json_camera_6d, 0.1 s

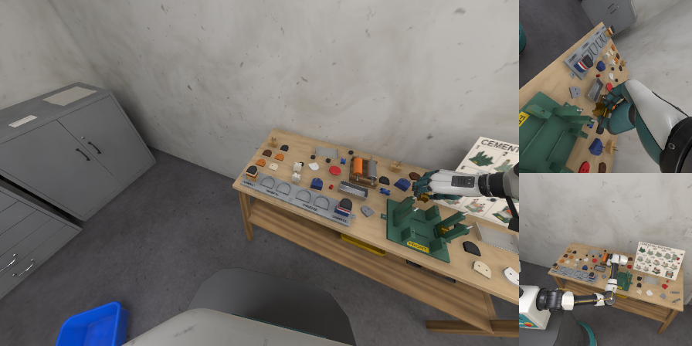R 553 75 579, 16 37 91, -89 -34 30, 17, tips 15 32 124, 20 65 125, 4 65 125, -12 60 122, -28 62 109. Base. Camera 687, -1 -65 -76
{"arm": {"position": [0.553, 0.075, 0.579], "rotation": [-0.421, 0.864, -0.277, -0.892, -0.339, 0.299], "gripper": 0.017, "thumb": [0.015, 0.032, 0.124], "index": [0.020, 0.065, 0.125], "middle": [0.004, 0.065, 0.125], "ring": [-0.012, 0.060, 0.122], "little": [-0.028, 0.062, 0.109]}, "base": [0.000, 0.000, 0.000]}

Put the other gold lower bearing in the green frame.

{"arm": {"position": [0.561, 0.092, 0.602], "rotation": [-0.405, 0.868, -0.288, -0.900, -0.322, 0.294], "gripper": 0.003, "thumb": [0.015, 0.051, 0.118], "index": [0.020, 0.053, 0.121], "middle": [0.004, 0.058, 0.123], "ring": [-0.012, 0.060, 0.122], "little": [-0.028, 0.062, 0.109]}, "base": [0.000, 0.000, 0.000]}
